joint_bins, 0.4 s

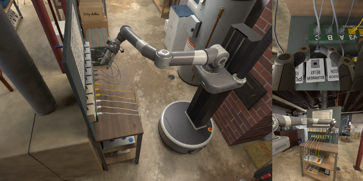R joints 1 86 -87 76 -23 -95 43, 772 -413 1018, 70 1 -71, 7 99 8, 8, tips 0 -18 175, 30 100 174, 0 13 178, -30 94 176. Torso joints 815. Base. Camera 893 679 1919, -23 -59 -77, -95 32 3

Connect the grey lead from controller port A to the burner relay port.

131 130 126 122 130 129 126 0 128 128 128 128 128 128 128 128 128 128 128 128 128 128 128 128
